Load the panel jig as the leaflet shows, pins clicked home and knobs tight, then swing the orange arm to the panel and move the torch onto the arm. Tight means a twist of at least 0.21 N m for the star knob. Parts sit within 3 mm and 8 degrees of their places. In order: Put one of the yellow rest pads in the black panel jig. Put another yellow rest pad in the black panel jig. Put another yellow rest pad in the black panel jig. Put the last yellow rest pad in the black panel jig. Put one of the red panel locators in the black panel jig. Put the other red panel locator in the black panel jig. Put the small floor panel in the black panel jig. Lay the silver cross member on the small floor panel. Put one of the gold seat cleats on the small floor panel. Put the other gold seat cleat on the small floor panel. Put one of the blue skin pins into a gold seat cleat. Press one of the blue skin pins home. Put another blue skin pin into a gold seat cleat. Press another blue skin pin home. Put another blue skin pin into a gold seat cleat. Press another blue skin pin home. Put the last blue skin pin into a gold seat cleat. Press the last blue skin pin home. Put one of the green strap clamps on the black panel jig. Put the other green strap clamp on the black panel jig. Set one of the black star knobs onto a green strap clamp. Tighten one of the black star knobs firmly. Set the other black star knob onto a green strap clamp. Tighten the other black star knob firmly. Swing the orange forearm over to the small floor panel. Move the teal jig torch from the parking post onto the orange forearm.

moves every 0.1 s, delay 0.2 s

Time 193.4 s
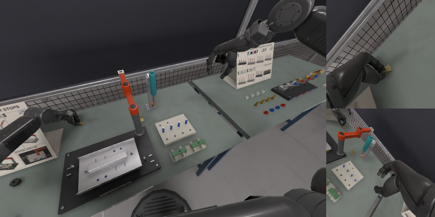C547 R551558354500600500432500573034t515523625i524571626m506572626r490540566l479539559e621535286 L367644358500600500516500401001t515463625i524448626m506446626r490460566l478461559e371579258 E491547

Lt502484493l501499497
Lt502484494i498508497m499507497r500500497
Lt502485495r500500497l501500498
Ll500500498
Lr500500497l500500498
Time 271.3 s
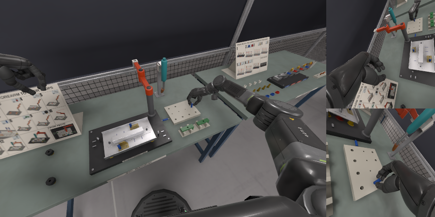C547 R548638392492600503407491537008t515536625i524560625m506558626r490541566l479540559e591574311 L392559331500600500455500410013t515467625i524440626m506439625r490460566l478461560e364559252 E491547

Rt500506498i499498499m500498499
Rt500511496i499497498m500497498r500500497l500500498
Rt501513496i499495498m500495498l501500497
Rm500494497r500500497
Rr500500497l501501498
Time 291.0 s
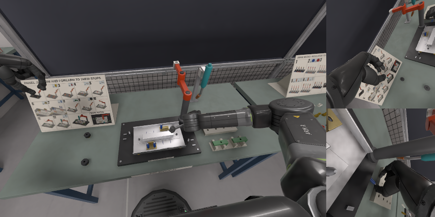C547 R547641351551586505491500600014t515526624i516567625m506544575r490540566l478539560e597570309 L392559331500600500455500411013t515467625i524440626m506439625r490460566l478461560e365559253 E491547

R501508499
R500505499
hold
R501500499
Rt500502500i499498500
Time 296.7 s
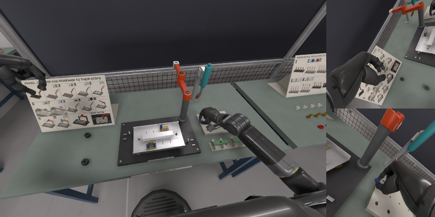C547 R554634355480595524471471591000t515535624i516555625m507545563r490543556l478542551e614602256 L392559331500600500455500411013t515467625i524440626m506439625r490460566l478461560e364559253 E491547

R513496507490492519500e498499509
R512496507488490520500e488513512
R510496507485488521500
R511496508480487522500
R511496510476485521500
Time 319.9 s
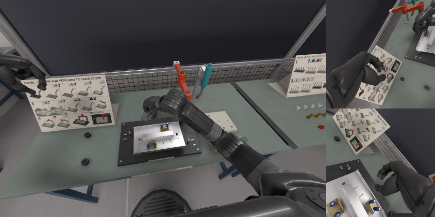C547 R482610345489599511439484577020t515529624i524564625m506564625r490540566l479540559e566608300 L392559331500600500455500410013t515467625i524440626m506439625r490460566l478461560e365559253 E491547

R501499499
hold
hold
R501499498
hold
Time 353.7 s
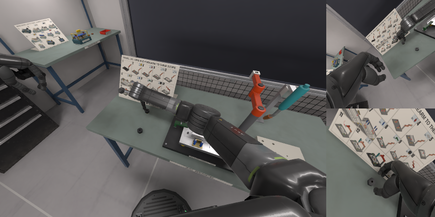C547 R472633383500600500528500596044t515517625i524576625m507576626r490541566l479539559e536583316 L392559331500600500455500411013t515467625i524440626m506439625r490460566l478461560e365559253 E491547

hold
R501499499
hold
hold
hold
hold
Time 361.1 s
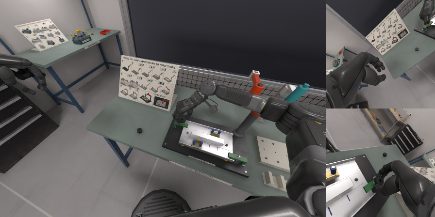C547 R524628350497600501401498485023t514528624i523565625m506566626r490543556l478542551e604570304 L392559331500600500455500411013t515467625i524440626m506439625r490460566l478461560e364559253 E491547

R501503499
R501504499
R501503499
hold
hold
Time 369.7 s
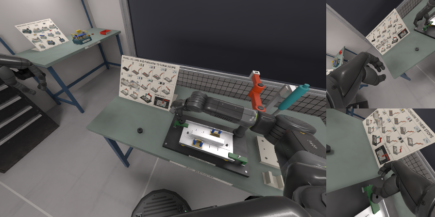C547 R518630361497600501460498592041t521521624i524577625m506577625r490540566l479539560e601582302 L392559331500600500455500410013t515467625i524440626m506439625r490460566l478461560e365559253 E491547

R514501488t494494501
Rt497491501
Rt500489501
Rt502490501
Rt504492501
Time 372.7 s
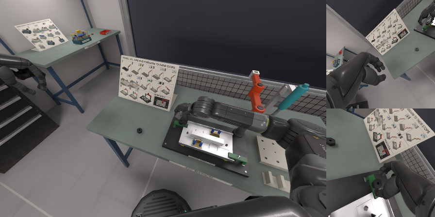C547 R522630353497600501460498591048t512514624i524577625m506577625r490540566l479539560e606581297 L392559331500600500455500411013t515467625i524440626m506439625r490460566l478461560e364559253 E491547

R492499514t502506500
R496498517t501509500
R503498518t498511499
R509499516t495512499
R515500510t492509499
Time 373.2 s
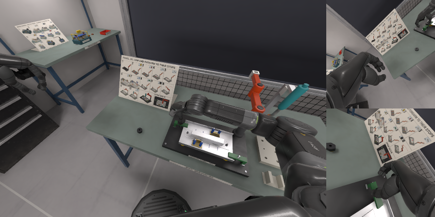C547 R517630357497600500460499591052t521510625i524577625m506577625r490540566l479539560e601583301 L392559331500600500455500411013t515467625i524440626m506439625r490460566l478461560e365559253 E491547

R518500504t490504499
R518500496t491499500
R516501489t493495500
R511501484t497493501
R505500481t500491501
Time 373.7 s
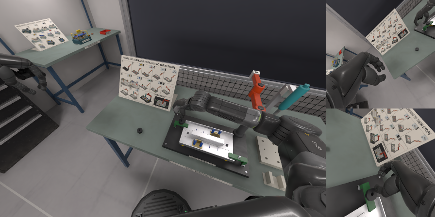C547 R522630361497600501460498592035t514526623i524577625m506577625r490540566l479539560e603581299 L392559331500600500455500411013t515467625i524440626m506439625r490460566l478461560e365559253 E491547

R499500482t502490502
R494500484t505489502
R495500485t508490502
R500500486500499500500t507495500e505496497
R504500491500486500500t503500500
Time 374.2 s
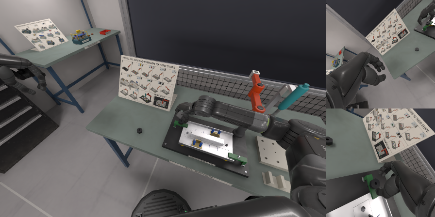C547 R524630354497600501460498591045t509517624i524577625m506577625r490540566l479539560e606581296 L392559331500600500455500410013t515467625i524440626m506439625r490460566l478461560e364559253 E491547

R503500496500468500500t501504500
R502499499501459500500
R502499500501458500500t499503500e504481505
R501499501501459500500
R501498501501460501500
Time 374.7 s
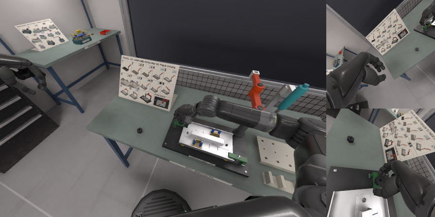C547 R524631350498600500430498571046t516516625i524577625m506577625r490540566l479539560e611576295 L392559331500600500455500411013t515467625i524440626m506439625r490460566l478461560e364559253 E491547

R500498500501460501500
R500498500502457501500
R500498499502460501500
R500498499501474501500
hold
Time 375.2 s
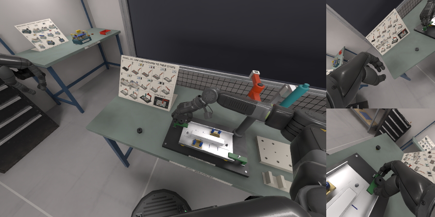C547 R524631350498600500400498507045t515517625i524577625m506577625r490540566l479539560e606574300 L392559331500600500455500410013t515467625i524440626m506439625r490460566l478461560e364559253 E491547

hold
Rt500505500i500496500m500496500
Rt500506500i500495500m500495500
Rm500495500
Rt500505500i500496501m500495500
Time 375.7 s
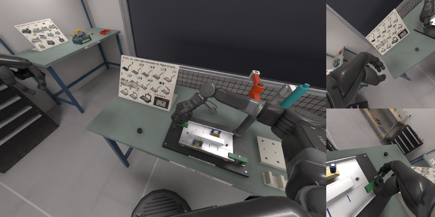C547 R524631350497600501401497484043t515518625i524576625m506576626r490540566l479539560e603575303 L392559331500600500455500411013t515467625i524440626m506439625r490460566l478461560e364559253 E491547

Rt500505500i500496501m500495500
Rt500506500i500495500m500495500
Rt500506500i500492500m500495500
Rt500501499i500493499m500494499
Rt500505499i500497499m500498499
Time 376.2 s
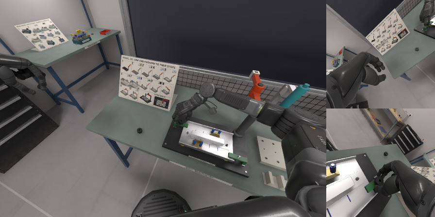C547 R524631350497600500401497485028t515525625i524568626m506568626r490540566l479539560e603575303 L392559331500600500455500411013t515467625i524440626m506439625r490460566l478461560e364559253 E491547

Rt502519494i498492497m500492496r500500498l500500498
Rt504533488i498486495m500487494r500500497l500500497
Rt505539483i497482493m499483492
Rt505537484r500500497l501501497
Rr500500497
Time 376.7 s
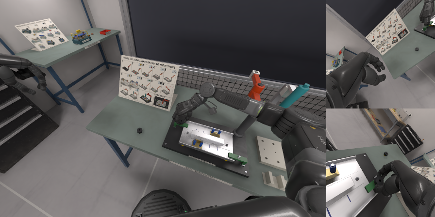C547 R524631350497600501401497485023t514527624i524565625m506565625r490540564l479539558e603575303 L392559331500600500455500411013t515467625i524440626m506439625r490460566l478461560e364559253 E491547

Rl501501498
Rr500500497l500500498
hold
Rr500501497l500500498
R500498499500509500500
R500498499500521500500
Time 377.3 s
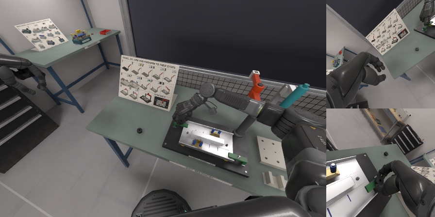C547 R524631350497600500401497485022t514528624i524565625m505565625r490540559l479540554e603575303 L392559331500600500455500410013t515467625i524440626m506439625r490460566l478461560e364559253 E491547

R500498499499529500500i497481493r500501498l500501499
R501498499499532500500
R501499500499532500500e513492490
R501499500500531500500t508536485r499501499l500501499
R501498500500531501500
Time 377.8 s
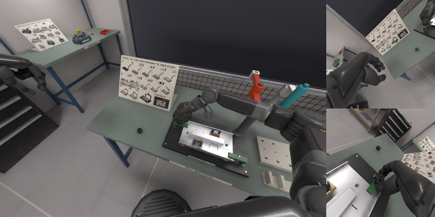C547 R524631350497600500402497520022t512529624i523565625m505565625r490542557l478541552e608574299 L392559331500600500455500411013t515467625i524440626m506439625r490460566l478461560e364559253 E491547

R501499501499532501500
R501499501499533500500t511536485i498482494r500501500
R502498501499533500500
R502498501500527500500t514536484m500482492
R502498501500519500500
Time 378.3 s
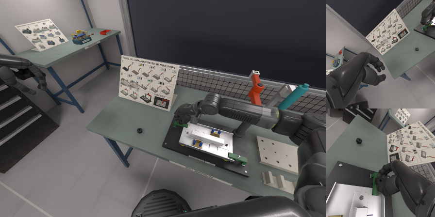C547 R524631350497600500426498568021t509529624i524564625m505566625r490543556l478542551e611574296 L392559331500600500455500411013t515467625i524440626m506439625r490460566l478461560e364559253 E491547

R502498501500513500500t516536484m499481492
R503498501500512500500
R503498501499512500500t518537484
R504499502499512499500
R504499502500512499500
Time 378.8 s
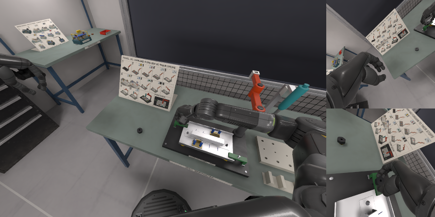C547 R523631350496600501451497587020t509529624i525562625m506567625r490543556l478542551e610577296 L392559331500600500455500411013t515467625i524440626m506439625r490460566l478461560e365559253 E491547

R502499499500498500500
hold
R502499500t516536484m499479491
hold
hold
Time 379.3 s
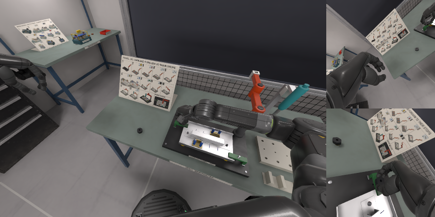C547 R523631350496600501456498590020t512529624i525562625m506567625r490543556l478542551e609578296 L392559331500600500455500410013t515467625i524440626m506439625r490460566l478461560e365559253 E491547

hold
Rt509524491i497490496m500486494
Rt502506499i499498499m500497499
Rt500499500i500501500m500501500
Rt500499500i500501500m499501500
Rt501499500i500502500m500501500
Rt501498500i500502500m500502500
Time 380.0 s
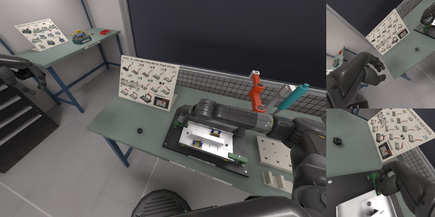C547 R523631350497600501456498590024t514527625i525564625m506569626r490543556l478542551e609578296 L392559331500600500455500411013t515467625i524440626m506439625r490460566l478461560e365559253 E491547

Rt501493500i500507500m500507500r500499502l500499501
Rt501489500i500513500m500510500r500500504l501497503
Rt500492500i499510500m500506500r500499504l500499504
Rt500496500i499505500m501501500r500498506l500499503
Rr500498505l500501504
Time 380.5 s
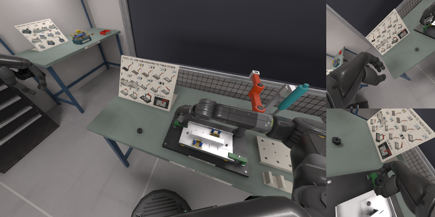C547 R523631350497600500456498590042t515519625i525574625m506577626r490542559l478540553e609578296 L392559331500600500455500410013t515467625i524440626m506439625r490460566l478461560e364559253 E491547

Rr500499504l501499504
Rt500501500l501499504
Rr500500502
hold
hold
R501489499
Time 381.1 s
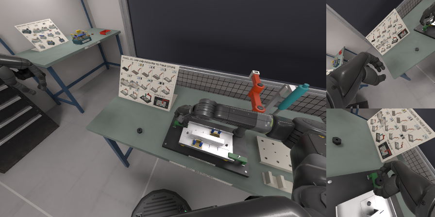C547 R523631350497600500456498590044t515517625i524577625m507577626r490540566l479539559e609578296 L392559331500600500455500410013t515467625i524440626m506439625r490460566l478461560e364559253 E491547

R498480499
R486477498
R472482497500501500500
R458492496
R449503496500502499500e456514528
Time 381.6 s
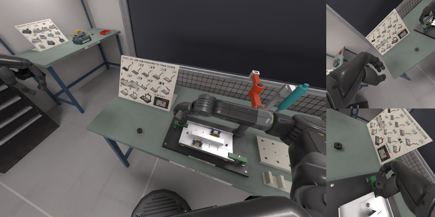C547 R519624350496600500456498590044t515517625i524577625m507577626r490540566l479539559e607577298 L392559331500600500455500411013t515467625i524440626m506439625r490460566l478461560e364559253 E491547

R444509495e449515527
R444509495500502499500
R446509494500502499500
R447509494
R449508495500501499500
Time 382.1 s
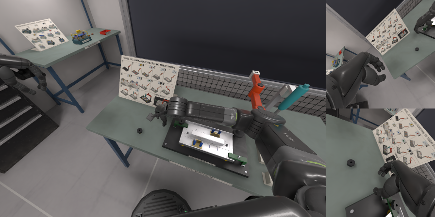C547 R493627348498600500459499591044t515517625i524577625m507577626r490540566l479539559e586584310 L392559331500600500455500411013t515467625i524440626m506439625r490460566l478461560e365559253 E491547

R451509495500502499500e449506508
R458508496e456503505
R466508497501501500500
R480510498
R491512498
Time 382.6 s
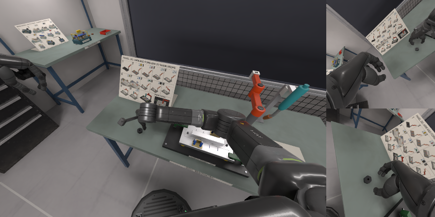C547 R469631346500600500461500592044t515517625i524577625m507577626r490540566l479539559e560589315 L392559331500600500455500410013t515467625i524440626m506439625r490460566l478461560e365559253 E491547

R499508499
hold
R501500499
hold
hold
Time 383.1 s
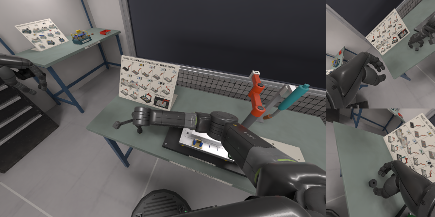C547 R464635346500600500461500592044t515517625i524577625m507577626r490540566l479539559e554591315 L392559331500600500455500411013t515467625i524440626m506439625r490460566l478461560e365559253 E491547

hold
hold
R501505498500493500500
R501513497500487500500
R501519497500489500500
R501518498
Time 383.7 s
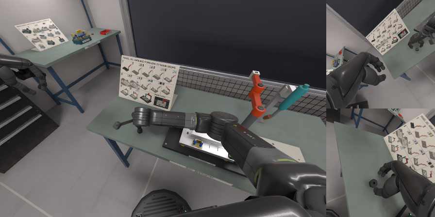C547 R464636345500600500459500591044t515517625i524577625m507577626r490540566l479539559e555591315 L392559331500600500455500410013t515467625i524440626m506439625r490460566l478461560e365559253 E491547

R501515499
R501511499
R501505499
hold
hold
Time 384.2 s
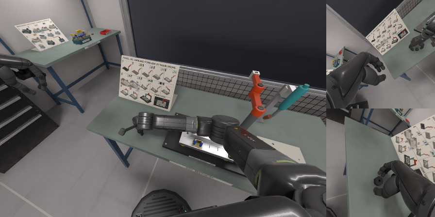C547 R464645345500600500450500587044t515517625i524577625m507577626r490540566l479539559e556594313 L392559331500600500455500411013t515467625i524440626m506439625r490460566l478461560e365559253 E491547

Rt500503500i500497500m500496500
Rt500505500i500495500m500494500
Rt500505500i500495500m500494500
Rt500505500i500495500m500494500
Rt500505500i500495500m500494500
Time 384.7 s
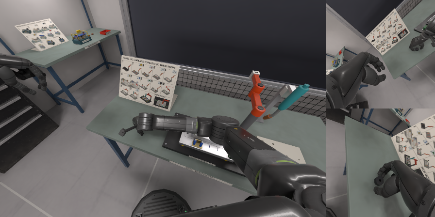C547 R464646345500600500450500587037t515521625i524573625m507572626r490540566l479539559e556594312 L392559331500600500455500410013t515467625i524440626m506439625r490460566l478461560e365559253 E491547

Rt500505500i500495500m500494500
Rt500505500i500495500m500494500
Rt500500499i500495500m500499499
Rt500502499i500499500m500497499
Rt501511498i499497499m499494498r500500499l500500499
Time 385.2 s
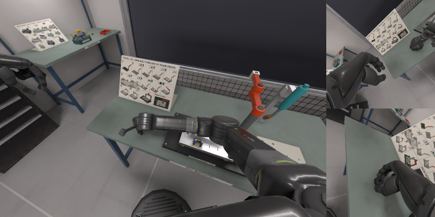C547 R464645345500600500450500587026t515525625i524566626m507566627r490540566l479539559e556594312 L392559331500600500455500411013t515467625i524440626m506439625r490460566l478461560e365559253 E491547

Rt502520496i499494498m499491497r500500497l501500497
hold
Ri499493498m500491497r500500497l501501497
Rt500516496i499492498r500500497l501500497
Rm500490496l500500498
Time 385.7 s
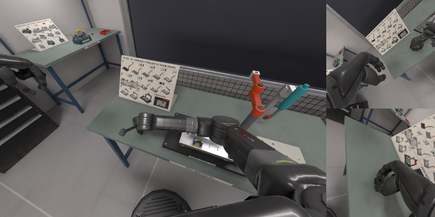C547 R464645345500600500450500587024t516527625i524566625m506565626r490540563l479539557e556594312 L392559331500600500455500411013t515467625i524440626m506439625r490460566l478461560e365559253 E491547

Rt500516495r500500497l500500498
hold
Rr500501497l500501498
R501498499
R501495499
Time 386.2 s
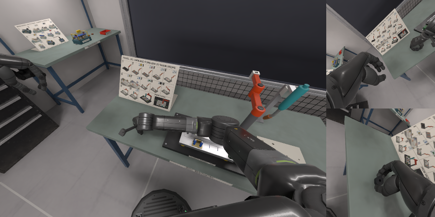C547 R464646345500600500450500587024t515526624i524565625m506565626r490540559l479539554e556594312 L392559331500600500455500411013t515467625i524440626m506439625r490460566l478461560e365559253 E491547

R501489499r500501498l500501499e499493505
R501480500
R506471501
R515463502t501517496m500491497r499501499l500501499
R523458502
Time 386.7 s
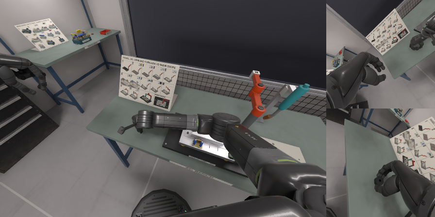C547 R465640345500600500450500587024t515526624i524565625m506565626r490542557l478541552e557592314 L392559331500600500455500411013t515467625i524440626m506439625r490460566l478461560e365559253 E491547

R530454503
R531455504t501519495i498492498m499490496r500501500e526476507
R529459504t502521494i498491497m499488495
R525465503t502523493i498489497m499487495
R520473502
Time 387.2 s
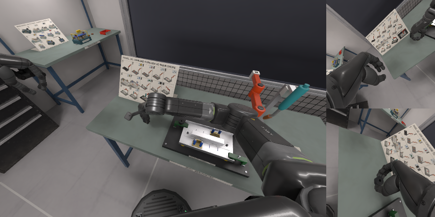C547 R477619347499600500450499587024t515527625i524565625m506565626r490543556l478542551e567583317 L392559331500600500455500411013t515467625i524440626m506439625r490460566l478461560e365559253 E491547

R514481501
R507490500m500488495
hold
R501499499
hold
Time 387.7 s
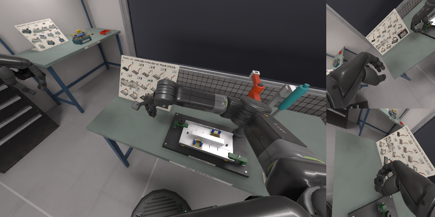C547 R484609348500600500450500587023t515527625i524565626m506565626r490543556l478542551e574577318 L392559331500600500455500411013t515467625i524440626m506439625r490460566l478461560e365559253 E491547

hold
B498494497
B493484491
B488473485
B484463479
B480454474
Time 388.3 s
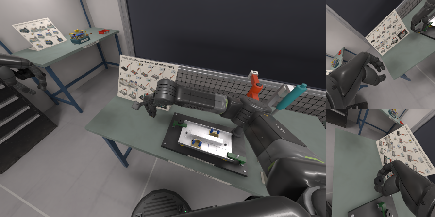C547 R485609347500600500450500587023t515527625i524565626m507565626r490543556l478542551e577577317 L393560331501600500455500410013t515467625i524440626m506439625r490460566l478461560e367559252 E491547

B477446471
B474442468
B473440467
B474441467
B475444468
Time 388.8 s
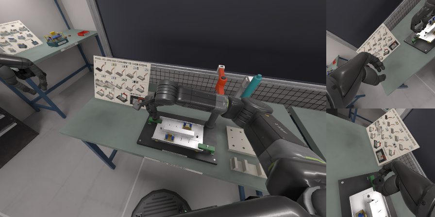C547 R485609347500600500450500587023t515527625i524565626m507565626r490543556l478542551e575577317 L393559331500600500455500411013t515467625i524440626m506439625r490460566l478461560e365559253 E491547

B476447470
B480454474
B484462479
B488472484
B493483490
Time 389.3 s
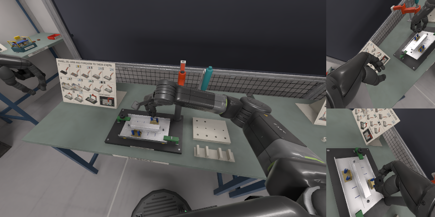C547 R483609348499600500450500587023t515527625i524565626m507565626r490543556l478542551e573577318 L392558331500600500455500410013t515467625i524440626m506439625r490460566l478461560e364559253 E491547

hold
hold
hold
hold
hold
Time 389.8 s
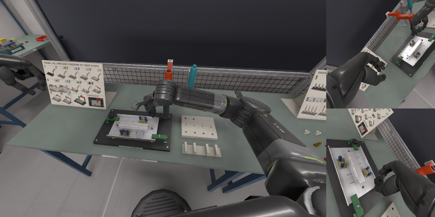C547 R483609348500600500450500587023t515527625i524565626m507565626r490543556l478542551e573577318 L391559331500600500455500410013t515467625i524440626m506439625r490460566l478461560e364559253 E491547

hold
hold
hold
hold
R506504491500488500500 L501499499
